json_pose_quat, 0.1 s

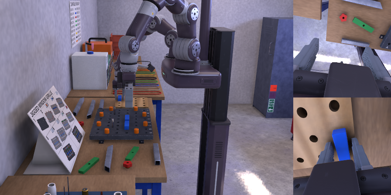R 396 -474 36, 0 0 -100, 100 1 0, 40. L 322 432 301, 0 0 -100, 0 -100 0, 94. Base. Camera 309 1671 692, -4 -96 -29, -100 4 2
{"right": {"position": [0.396, -0.474, 0.036], "rotation": [0.001, -0.705, -0.709, 0.001], "gripper": 0.040}, "left": {"position": [0.322, 0.432, 0.301], "rotation": [0.000, 1.000, 0.000, -0.001], "gripper": 0.094}, "base": [0.000, 0.000, 0.000]}

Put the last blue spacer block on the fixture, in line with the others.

{"right": {"rotation": [0.000, -0.705, -0.709, 0.000]}}
